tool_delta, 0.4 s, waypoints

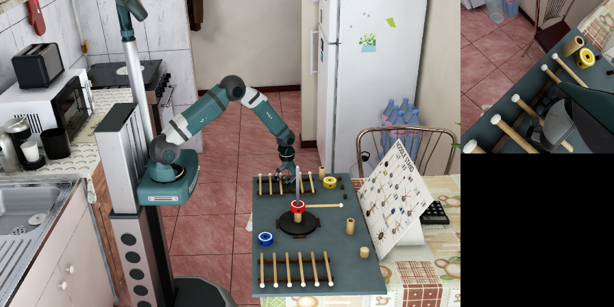R 131 1165 1748, -59 80 3, 80 59 -3, 1, tips 18 35 107, 18 57 108, 6 43 74. Base. Camera 1192, -4 50 87, 100 8 0

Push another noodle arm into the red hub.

R500499503501500500499t501511494i502487493m500500498 B500500500
